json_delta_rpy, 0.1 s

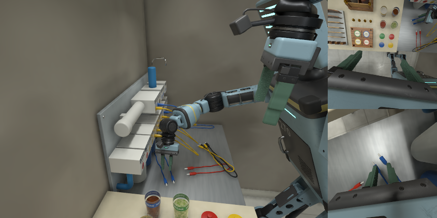R 610 -35 78, 2 33 -94, 100 -8 -1, 25. L 356 331 561, 13 -2 -99, -17 -99 0, 110. Base. Camera 496 687 693, 15 -91 -38, -99 -15 -3

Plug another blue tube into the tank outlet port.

{"right": {"position": {"x": 0.3, "y": 0.6, "z": -0.4}}}
